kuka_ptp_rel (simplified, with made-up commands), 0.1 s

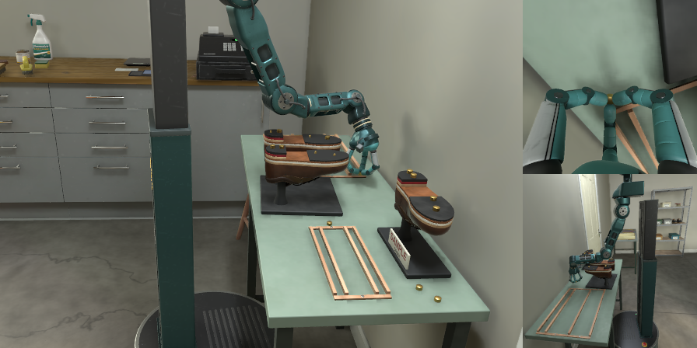R joints -9 19 72 -39 -81 -103, 508 2 39, 0 0 -100, -43 90 0, 9, tips 0 -13 136, 12 7 137, -11 7 137. Torso joints 778. Base. Camera -193 -1381 657, 23 89 -39, 97 -24 3

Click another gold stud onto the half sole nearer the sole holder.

PTP_REL {A1 -0.24, A2 0.46, A3 0.99, A4 0.27, A5 -0.67, A6 -1.54}
GRIP(0.0)
